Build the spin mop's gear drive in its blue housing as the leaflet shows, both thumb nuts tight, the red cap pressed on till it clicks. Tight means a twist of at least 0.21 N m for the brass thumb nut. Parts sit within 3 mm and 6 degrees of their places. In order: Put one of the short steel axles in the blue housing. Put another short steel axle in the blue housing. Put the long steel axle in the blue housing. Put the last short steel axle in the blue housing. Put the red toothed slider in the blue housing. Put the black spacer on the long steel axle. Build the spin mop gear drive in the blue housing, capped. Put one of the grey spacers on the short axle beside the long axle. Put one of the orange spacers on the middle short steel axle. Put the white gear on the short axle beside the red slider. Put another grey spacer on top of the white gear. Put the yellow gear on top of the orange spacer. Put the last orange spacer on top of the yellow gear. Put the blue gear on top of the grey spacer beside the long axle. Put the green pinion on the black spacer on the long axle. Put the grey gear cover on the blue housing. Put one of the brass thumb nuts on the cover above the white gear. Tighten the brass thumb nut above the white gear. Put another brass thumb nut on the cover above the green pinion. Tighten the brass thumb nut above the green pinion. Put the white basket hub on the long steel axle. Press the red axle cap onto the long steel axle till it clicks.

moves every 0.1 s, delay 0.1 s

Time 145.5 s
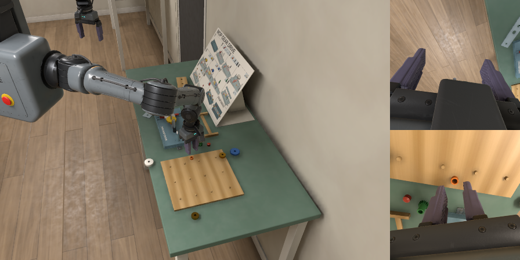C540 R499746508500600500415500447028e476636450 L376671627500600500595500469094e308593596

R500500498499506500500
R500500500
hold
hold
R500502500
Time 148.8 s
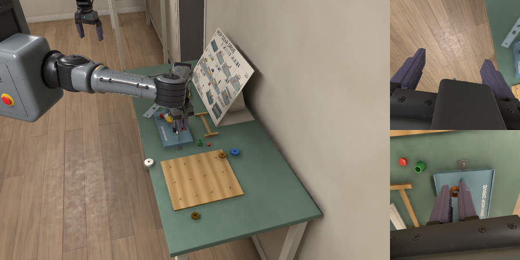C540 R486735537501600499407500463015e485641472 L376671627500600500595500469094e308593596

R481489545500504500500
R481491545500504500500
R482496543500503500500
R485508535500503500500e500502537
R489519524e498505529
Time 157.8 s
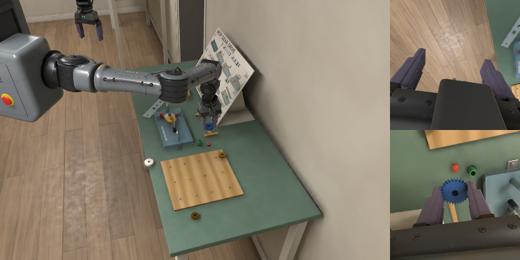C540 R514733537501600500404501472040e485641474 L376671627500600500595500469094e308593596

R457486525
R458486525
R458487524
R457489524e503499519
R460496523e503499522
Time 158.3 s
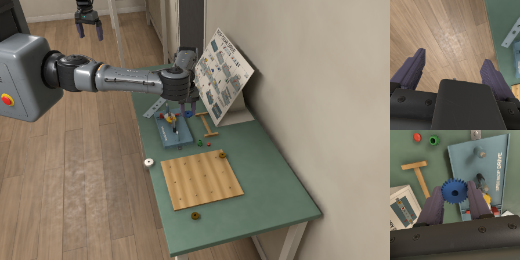C540 R490726551501600500404501472040e486641482 L376671627500600500595500469094e308593596

R465507520e502502523
R475520514
R486528508
R494529503
R498524501
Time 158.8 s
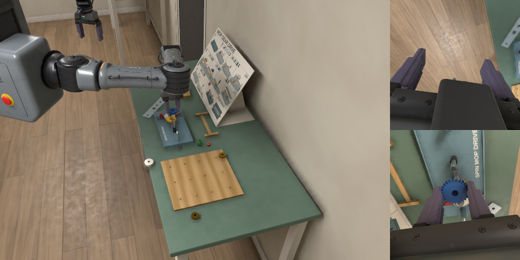C540 R476734559500600499404500472040e487644491 L376671627500600500595500469094e308593596

R500515500
R501507500500501500500
hold
R500501500
hold
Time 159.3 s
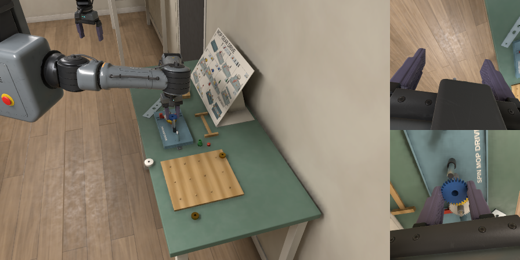C540 R475740559500600499404500473040e486645492 L376671627500600500595500469094e308593596

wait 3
R500501500
R500503501
R500504501
R500505500
R500505500
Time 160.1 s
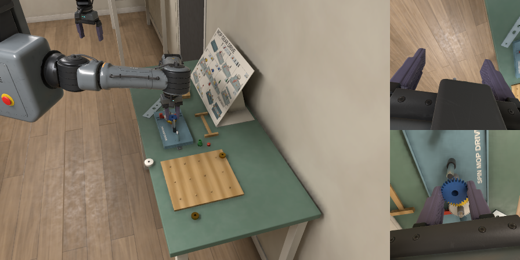C540 R475742559500600499404500473040e486646493 L376671627500600500595500469094e308593596

R500505500
R500504500
R500504500
R500505500
R500505500
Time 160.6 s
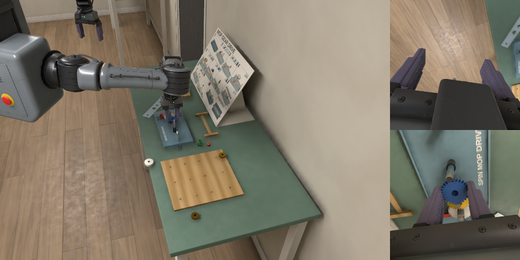C540 R475744559500600499404500473040e486647493 L376671627500600500595500469094e308593596

R500505500
R500505500
R500505500
R501504500
R500504500
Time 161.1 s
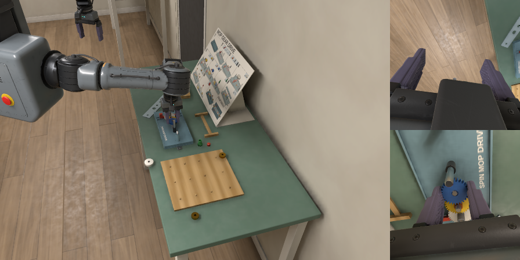C540 R475747559500600499404500472040e486648494 L376671627500600500595500469094e308593596

R500504500
hold
hold
R500500500500500500510
hold
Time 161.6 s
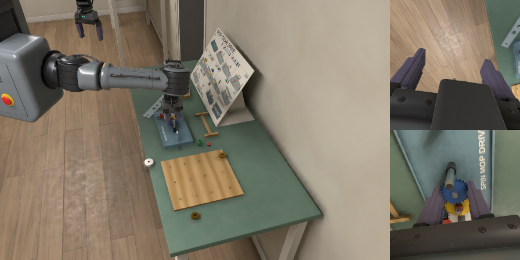C540 R476748559500600499404500473040e486648494 L376671627500600500595500469094e308593596

hold
hold
hold
hold
R500498500
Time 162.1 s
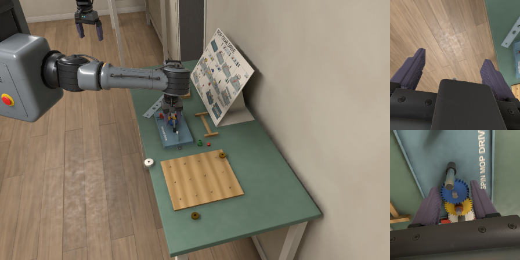C540 R476748559500600499404500473050e486648494 L376671627500600500595500469094e308593596

R500491500
R500481500
R502467499500499500500
R506457496500498500480
R516462487500494500500
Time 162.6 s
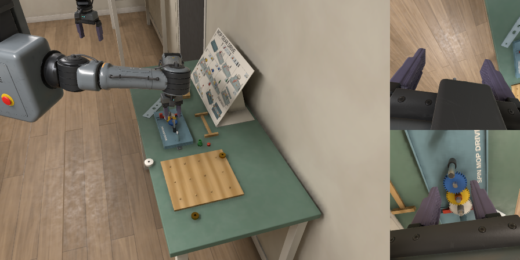C540 R477734558500600500404500471050e487644490 L376671627500600500595500469094e308593596

R527475478500489500500
R534493472500487500500
R537507470500486500500
R537516469499485500500
R537518470500485500500
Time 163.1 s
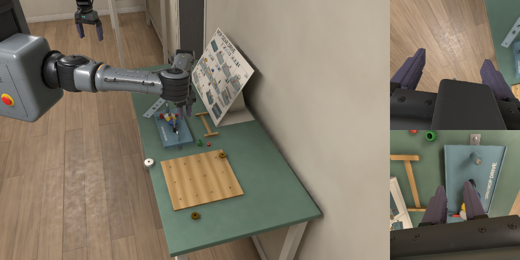C540 R495732543500600499414500448030e485641475 L376671627500600500595500469094e308593596

R535519473500487500500
R530521476500489499500
R519522485500492499500
R509521493500496499500
R503514499
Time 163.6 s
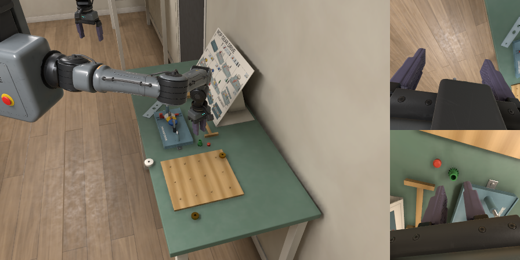C540 R508743533500600499425500434030e485642472 L376671627500600500595500469094e308593596

R500507500
R500502500
hold
R500500500
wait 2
R500510500
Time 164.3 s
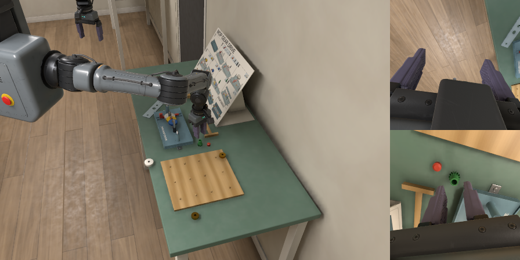C540 R508745533501600500425500434030e485642472 L376671627500600500595500469094e308593596

R501521500
R500526500
R500525500
R500518500
R500509500
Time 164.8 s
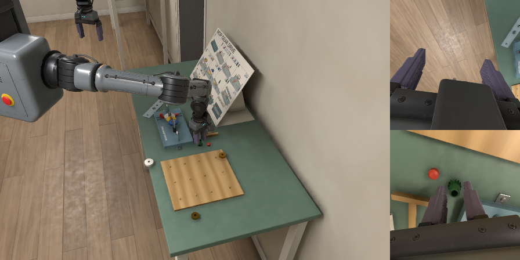C540 R508757533501600499425500434030e485645477 L376671627500600500595500469094e308593596

hold
R501500500
R501500500500500500470
hold
hold
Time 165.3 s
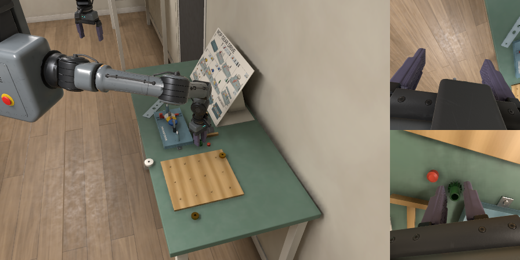C540 R509758533501600499425500434030e485646477 L376671627500600500595500469094e308593596

hold
hold
hold
hold
hold
R499491500
